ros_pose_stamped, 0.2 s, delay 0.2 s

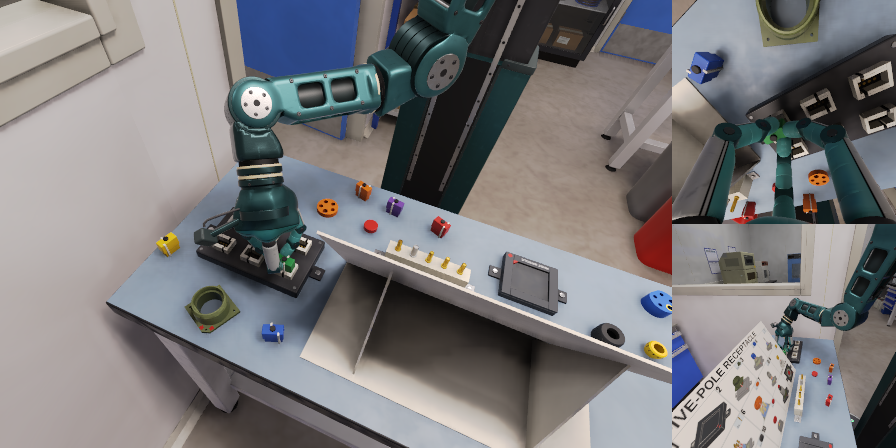R 401 -179 56, -1 8 -100, -86 -52 -3, 9, tips 0 -16 152, 6 4 148, -13 8 152. Base. Camera 678 10 547, -60 -20 -77, -40 91 7
pose: {position: {x: 0.4011, y: -0.1791, z: 0.0556}, orientation: {x: -0.870, y: 0.491, z: 0.025, w: 0.030}}
gripper: {position: 0.0091}
thumb: {thumb_x: 0.0000, thumb_y: -0.0158, thumb_z: 0.1518}
index: {index_x: 0.0065, index_y: 0.0037, index_z: 0.1478}
middle: {middle_x: -0.0133, middle_y: 0.0077, middle_z: 0.1515}
base: {forward: 0.0000, left: 0.0000, turn_left: 0.000}

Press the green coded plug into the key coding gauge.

pose: {position: {x: 0.3957, y: -0.1697, z: 0.0743}, orientation: {x: -0.875, y: 0.484, z: 0.021, w: 0.032}}
gripper: {position: 0.0135}
thumb: {thumb_x: 0.0000, thumb_y: -0.0190, thumb_z: 0.1521}
index: {index_x: 0.0077, index_y: 0.0049, index_z: 0.1479}
middle: {middle_x: -0.0153, middle_y: 0.0092, middle_z: 0.1520}
base: {forward: -0.0001, left: 0.0000, turn_left: 0.000}
